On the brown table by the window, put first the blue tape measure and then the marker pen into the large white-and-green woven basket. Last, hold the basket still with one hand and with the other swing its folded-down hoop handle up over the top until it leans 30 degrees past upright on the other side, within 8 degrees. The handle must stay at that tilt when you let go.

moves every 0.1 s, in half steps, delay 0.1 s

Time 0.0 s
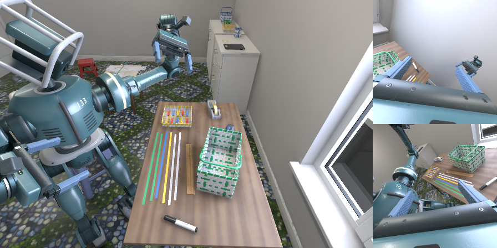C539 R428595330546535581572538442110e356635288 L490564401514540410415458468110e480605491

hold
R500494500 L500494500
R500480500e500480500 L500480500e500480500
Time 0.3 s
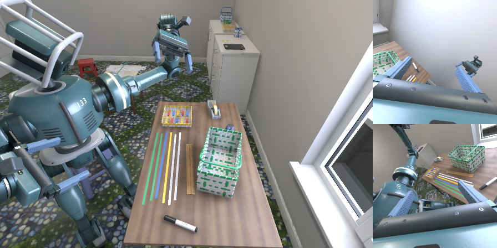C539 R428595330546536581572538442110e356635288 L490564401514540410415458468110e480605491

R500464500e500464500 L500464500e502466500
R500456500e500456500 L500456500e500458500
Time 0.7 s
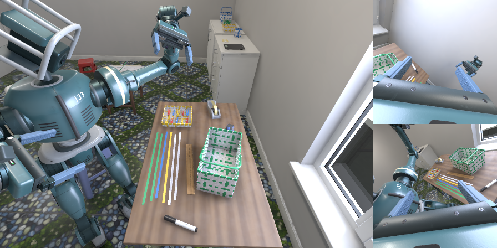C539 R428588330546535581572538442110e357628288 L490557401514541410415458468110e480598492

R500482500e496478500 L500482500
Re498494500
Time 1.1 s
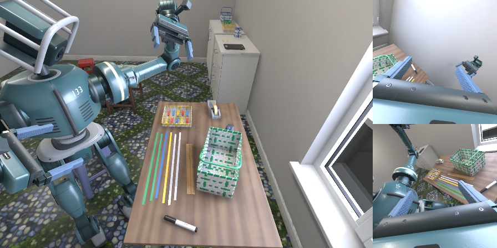C539 R428584330546536581572538442110e356624288 L490553401514541410415458468110e480594491

hold
L520528512504486506460
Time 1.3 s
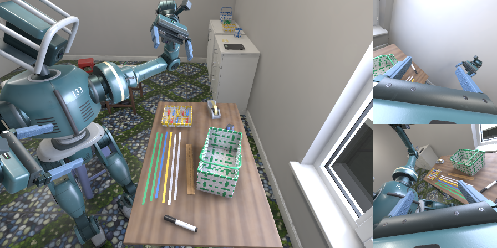C539 R428584330546536581572538442110e356624288 L490553401514540410415458468110e480594491

L540556524508472510460
L548568528508466512460e516564480
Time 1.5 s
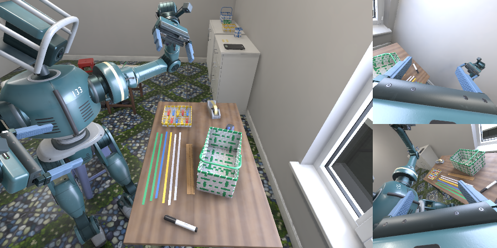C539 R428584329546535581572538442110e356624288 L493557402519543412419456461105e481596491

L546568528510466512466e516562476
L546566528510466514500e510556480
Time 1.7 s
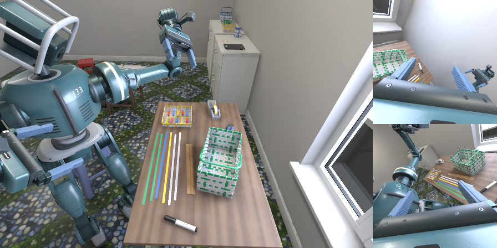C539 R428584330546536581572538442110e356624288 L498564406528546416427454450087e483603489

L546566530510466514500
L546568530510468512500
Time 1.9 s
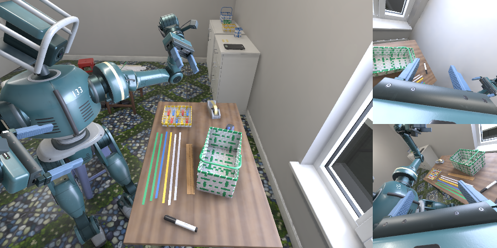C539 R428584329546535581572538442110e356624288 L504572409536551422436452439069e484610486

L546568530510468512500
L546568530510466512500
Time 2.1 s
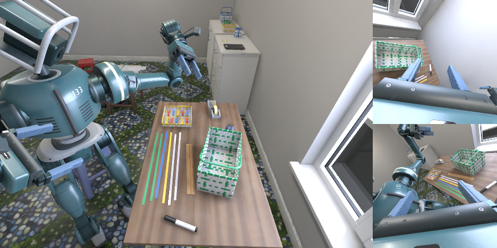C539 R428584330546535581572538442110e356624288 L509579412543555428447452431066e484615485

L544568532510466512500
L544568532510466512500e482530508
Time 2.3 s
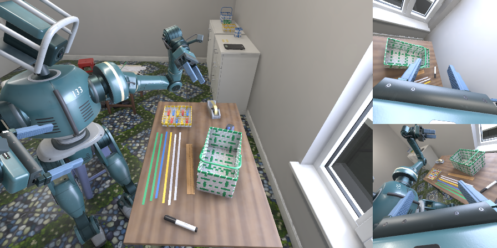C539 R428584329546535581572538442110e356624288 L514587415549560437458452423066e483620483

L544568532510466512500e476520520
L542568534510466512500e474512524
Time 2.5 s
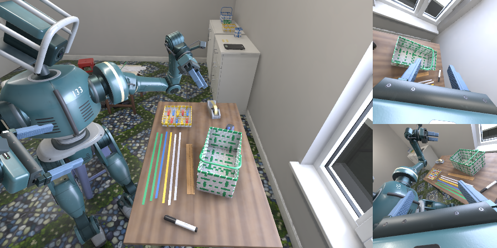C539 R428584329546535581572538442110e356624288 L519594419554564445471453417066e481624484

L542566532510468512500e478510520
L542566532510466512500
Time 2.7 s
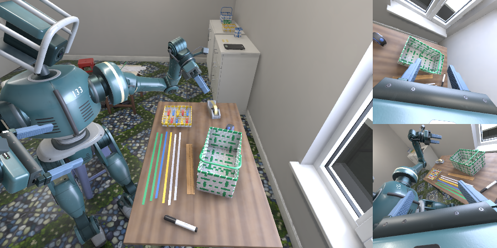C539 R428584329546535581572538442110e356624288 L523601422557569455484455412066e478626486

L542568532510466512500
L542566532510468512500
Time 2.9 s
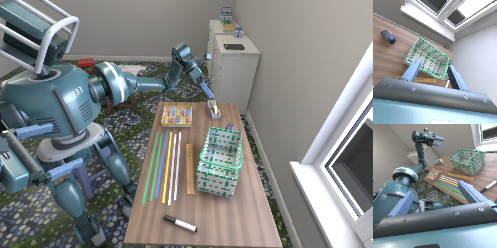C539 R428584329546535581572538442110e356624288 L528609426559573465498458409066e476627488

L540566532510468512500
L540568532510466512500
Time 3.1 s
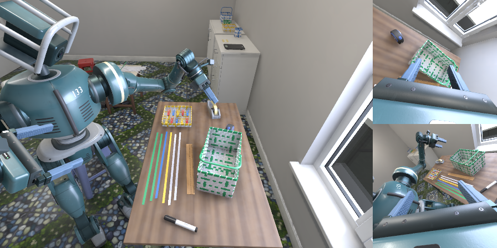C539 R428584330546535581572538442110e356624288 L533616430559577475511461408066e475629488

L540566532508466512500
L538564532508466512500
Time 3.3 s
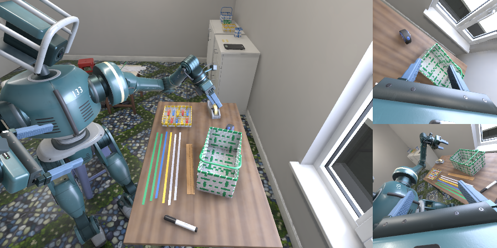C539 R428584330546535581572538442110e356624288 L537624433558580485525465409066e475629489

L538566532510466512500
L538566532510466512500
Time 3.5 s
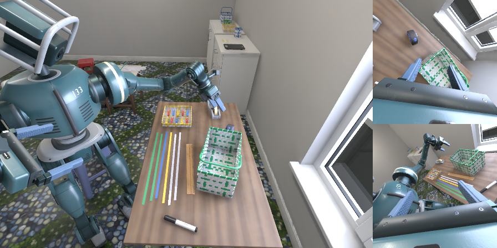C539 R428584330546535581572538442110e356624288 L542631437555583495538470413066e475628490

L538564532510468512500
L538564532510468512500e516464500
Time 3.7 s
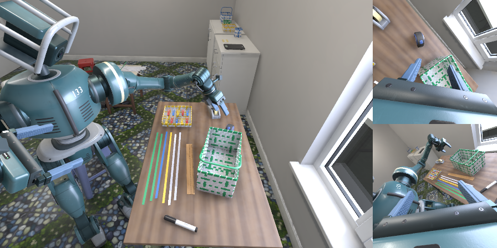C539 R428584330546535581572538442110e356624288 L546638440551586505550475417066e476626490

L536564530508468512500e520456498
L534562528508470510500e524458490
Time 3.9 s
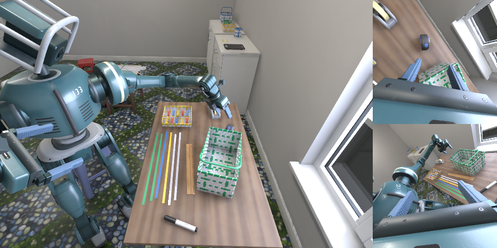C539 R428584330546535581572538442110e356624288 L550646444545588514561481423066e477622489

L534560528508470510500e528472478
L534558530508468510500e528508462
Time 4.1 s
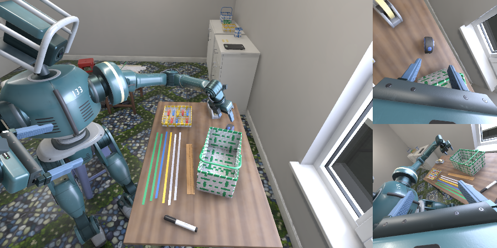C539 R428584329546535581572538442110e356624288 L554652447540589522571486431066e480617489

L534562530510468512500
L534566526510468512500
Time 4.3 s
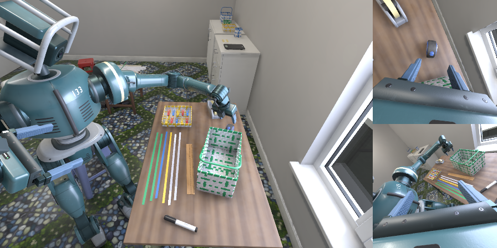C539 R428584330546536581572538442110e356624288 L558659451532590529580491440066e483617485

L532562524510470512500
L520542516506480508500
